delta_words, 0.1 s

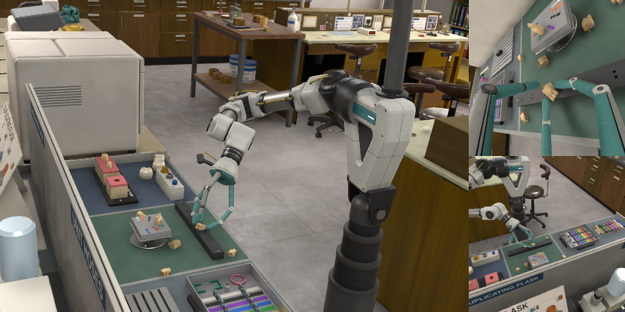R -31 745 1286, -33 60 -73, 25 80 55, 30, tips 0 -22 199, 19 10 199, -19 9 199. Base. Camera 784, 3 39 92, 100 -8 0

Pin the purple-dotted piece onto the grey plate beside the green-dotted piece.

R left 1 down 1 tipaway 0 close 10t500508500i494497500m507497500 B500500500
